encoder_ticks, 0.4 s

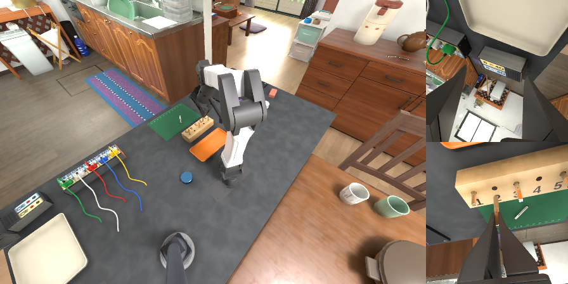R joints -25 -5 116 46 77 -26, 346 -411 93, 43 4 -90, -8 100 1, 5. L joints -28 -20 131 42 55 -20, 316 339 106, 60 -33 -73, 12 94 -32, 75. Camera -105 -51 638, 45 -41 -79, -68 -73 0
1766,1996,3369,2569,2926,1747,5,1731,1819,3536,2525,2677,1826,75

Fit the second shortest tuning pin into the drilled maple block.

1769,2007,3364,2580,2933,1750,0,1731,1819,3536,2525,2677,1826,75
